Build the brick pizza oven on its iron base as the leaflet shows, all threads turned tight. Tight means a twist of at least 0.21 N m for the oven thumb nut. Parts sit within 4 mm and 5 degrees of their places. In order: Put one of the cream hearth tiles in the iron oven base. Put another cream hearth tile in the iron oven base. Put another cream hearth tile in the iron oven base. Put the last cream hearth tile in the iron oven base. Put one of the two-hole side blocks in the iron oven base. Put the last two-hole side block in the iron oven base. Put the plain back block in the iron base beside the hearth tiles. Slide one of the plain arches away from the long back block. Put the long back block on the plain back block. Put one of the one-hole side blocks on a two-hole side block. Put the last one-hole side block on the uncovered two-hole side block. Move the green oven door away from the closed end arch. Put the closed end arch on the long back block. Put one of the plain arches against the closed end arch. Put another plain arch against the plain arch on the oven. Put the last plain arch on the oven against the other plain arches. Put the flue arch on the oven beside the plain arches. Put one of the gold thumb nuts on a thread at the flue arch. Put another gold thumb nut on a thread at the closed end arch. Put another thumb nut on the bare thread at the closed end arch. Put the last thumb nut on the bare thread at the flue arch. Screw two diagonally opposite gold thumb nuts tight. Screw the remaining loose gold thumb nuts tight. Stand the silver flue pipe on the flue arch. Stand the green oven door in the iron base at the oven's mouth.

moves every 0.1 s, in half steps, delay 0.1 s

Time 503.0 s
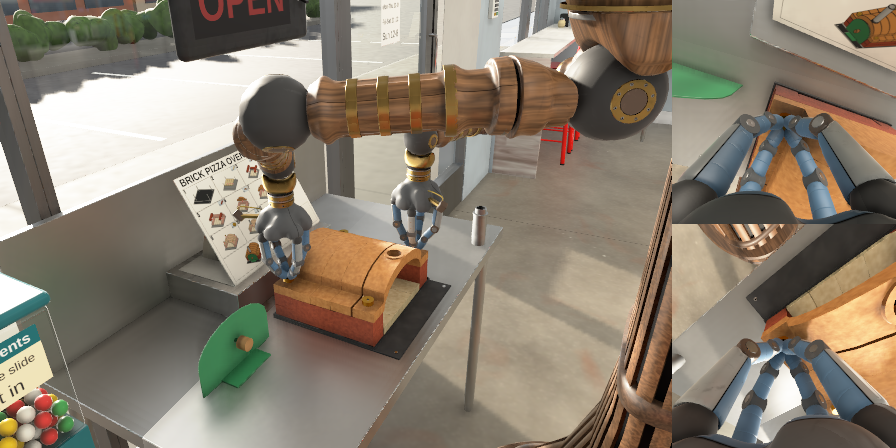C525 R546663560498600500410498543005t500486681i510497679m504510679r493499678e628590626 L465662528501600502443498582006t500513679i513500680m500487679r486500679e478544435

R503546493497526497500
hold
hold
R503538493t500518490m496480488 L506482496
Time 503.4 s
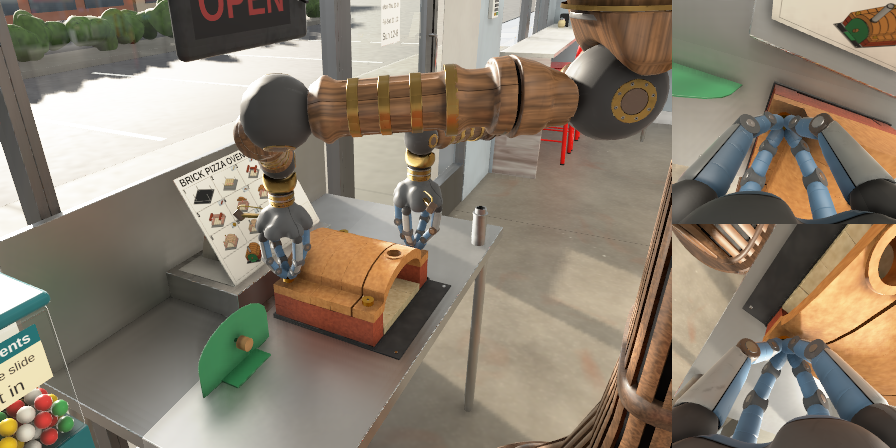C525 R547663561498600500419499558005t500486681i510496679m507510679r494500677e631595623 L465662528501600502443498582006t500513679i513500680m500487679r486500679e479544435

R503528493t500514492i486504491m496485491r510500494 L515466491500498500500
R503518493t500507495i495504496m496494496r501500498 L530462480498486499500e496464483
R503508493t500502497i502503499m496501499r494500501 L550468469498472499500e499462478
R502498494t500502498i502503500m496501500r494500502 L567474461498454499500e499466471
